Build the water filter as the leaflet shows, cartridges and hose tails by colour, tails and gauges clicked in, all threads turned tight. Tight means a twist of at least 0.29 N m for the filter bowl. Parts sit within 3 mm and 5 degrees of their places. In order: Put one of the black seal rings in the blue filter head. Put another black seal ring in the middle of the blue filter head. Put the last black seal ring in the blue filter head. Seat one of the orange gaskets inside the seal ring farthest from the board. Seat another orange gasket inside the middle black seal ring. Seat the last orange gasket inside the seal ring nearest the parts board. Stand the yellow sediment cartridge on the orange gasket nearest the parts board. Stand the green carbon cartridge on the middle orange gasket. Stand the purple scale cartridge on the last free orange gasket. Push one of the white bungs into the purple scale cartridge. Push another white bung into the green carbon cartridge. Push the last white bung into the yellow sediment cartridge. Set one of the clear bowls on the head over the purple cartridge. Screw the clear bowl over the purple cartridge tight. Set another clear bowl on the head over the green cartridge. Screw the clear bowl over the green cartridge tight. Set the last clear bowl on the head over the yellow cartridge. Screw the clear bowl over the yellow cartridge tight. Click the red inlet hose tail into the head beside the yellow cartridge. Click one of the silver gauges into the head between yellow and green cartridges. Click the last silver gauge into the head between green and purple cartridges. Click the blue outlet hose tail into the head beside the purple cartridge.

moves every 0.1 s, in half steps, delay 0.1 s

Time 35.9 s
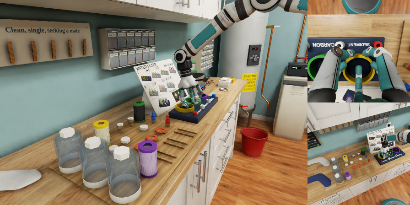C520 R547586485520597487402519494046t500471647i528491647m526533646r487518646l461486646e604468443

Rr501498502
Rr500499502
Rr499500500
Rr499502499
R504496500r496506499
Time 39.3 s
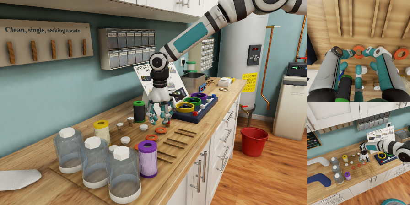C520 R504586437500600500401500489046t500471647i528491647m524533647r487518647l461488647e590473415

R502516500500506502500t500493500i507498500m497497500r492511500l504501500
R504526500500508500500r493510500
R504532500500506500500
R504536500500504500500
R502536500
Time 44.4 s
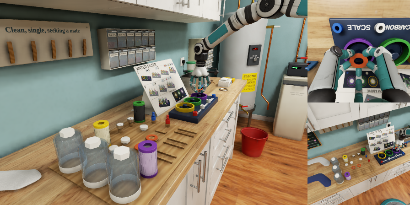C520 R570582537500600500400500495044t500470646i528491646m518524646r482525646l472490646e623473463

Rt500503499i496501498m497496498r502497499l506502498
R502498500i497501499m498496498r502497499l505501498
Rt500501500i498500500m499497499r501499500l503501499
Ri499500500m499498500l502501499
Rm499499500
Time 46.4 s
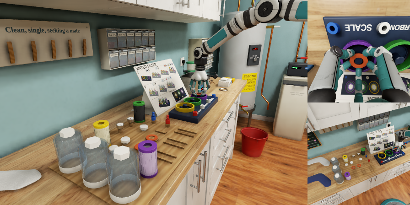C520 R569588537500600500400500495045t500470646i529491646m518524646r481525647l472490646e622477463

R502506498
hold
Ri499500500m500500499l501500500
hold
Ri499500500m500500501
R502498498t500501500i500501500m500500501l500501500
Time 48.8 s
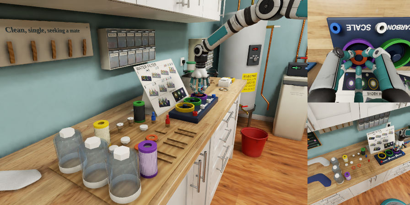C520 R569584537500600500400500495037t500474647i525492647m515521647r484521647l475492647e623475463

R502500500t500507497i492503496m494492495r507491495l510503495
Rt500501500i499500500m499499500r501499500l502500500
R502502498t500503499i496501499m497497499r503497499l504501499
Rt500507496i490503495m494492495r506492495l510503495
R502504498t500499501i501500501m501502501r499502501l498500501
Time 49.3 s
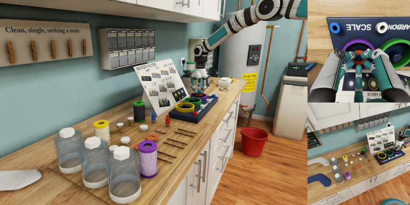C520 R569585537500600500400500495025t500478646i521493645m512516645r488516645l481494645e622475463

R502506498
R502514498
R502522498
R504532498r497503501l497499501
R504538498t500497501i502499501m502503502r497503502l496499502
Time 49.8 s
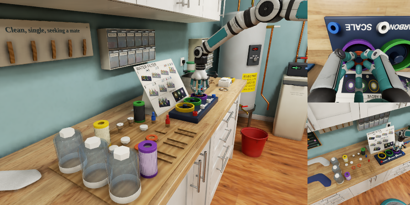C520 R569588537500600500400500495025t500479646i520494646m512517645r489516645l481494645e622477463

R504538498m503503502r497504502l496498502
R504536498t500496502i503499502r497504503
R504528498m503504502r497504502l496498502
R504528496i503499502
R504530496t500496502i503498502l495498502
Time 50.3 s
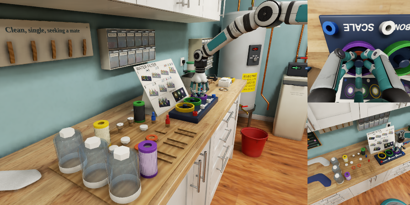C520 R569592537500600501400500495027t500478646i520494646m512517646r488517646l480494646e622482464

Ri504498503m504505503r496504503
Rt500495503r496505503
Rl494498503
R504526498i505498503m504506503
R504502498t500494503m505506503r495506503l494498503
R504474496
R504460498i504498502l496498502
R502454498t500502499i499500499m499498499r501499499l502500499
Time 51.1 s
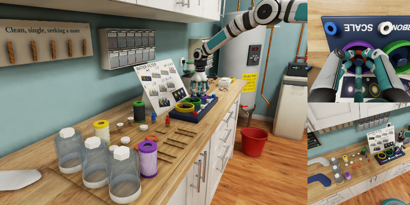C520 R569589537500600500400500495039t500473649i525492648m516522648r483522648l474492649e622479464

R501452490t500504498i497501498m497496498r503496498l504501498
R495446486
R489452479
R485464473
R478468463
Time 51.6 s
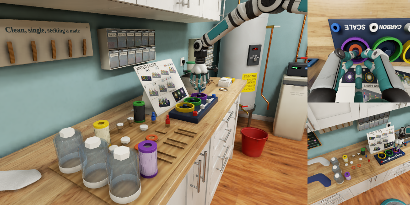C520 R567576534500600500400500495031t500477647i522492647m514519647r486519647l477492647e622468461

R471470450
R461476436500502500500
R454482425500504500500
R448488417498506500500
R445492411498506500500
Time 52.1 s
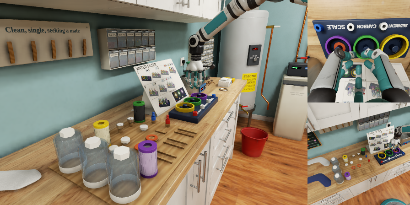C520 R557570517500600500400500497031t500477647i522493647m514519647r486519647l478492647e618458453

R443496409500508500500
R443496409500510500500
R445500407500512500500
R445502409500512502500
R443502409498510502500
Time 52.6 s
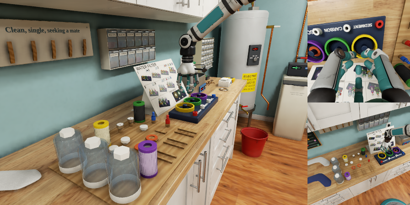C520 R540570492501600501400501506031t500477647i522493647m514519647r486519647l478492647e610453441

R445504409498510500500
R445508409500510500500
R445510411500510502500
R448510417500508502500
R456510428498506500500
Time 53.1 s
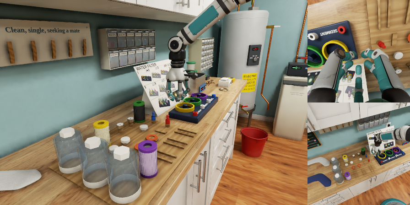C520 R524572467500600501401500516031t500477647i522493647m514519647r486519647l478492647e602455430

R473508450498504500500
R485502475500504502500
R497500490
hold
hold
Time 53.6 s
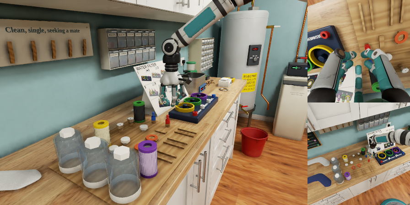C520 R517574458500600500402500519031t500477647i522493647m514519647r486519647l478492647e598458424

hold
hold
hold
R506496502
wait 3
B501502500
B505510500
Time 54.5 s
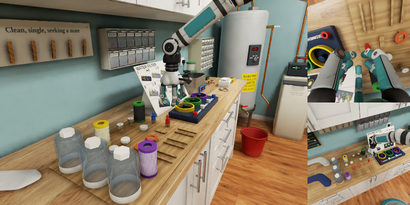C520 R518574458500600500402500519031t500477647i522493647m514519647r486519647l478492647e598458424

B511520500
B517530500
B522539500
R498500498 B526546500
B529551500
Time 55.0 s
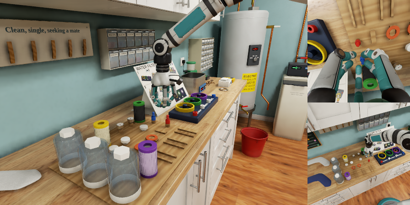C520 R504574454500600500402500519031t500477647i522493647m514519647r486519647l478492647e585458420

B531555499
B531556499
B531555500
B529552500
B527547500
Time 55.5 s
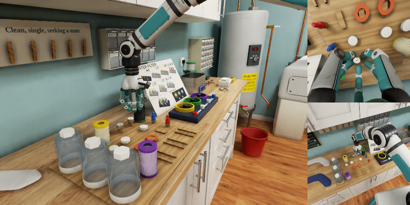C520 R471574444500600500402500519031t500477647i522493647m514519647r486519647l478492647e552458410

B523541500
B518533500
B513524500
B508513500
hold
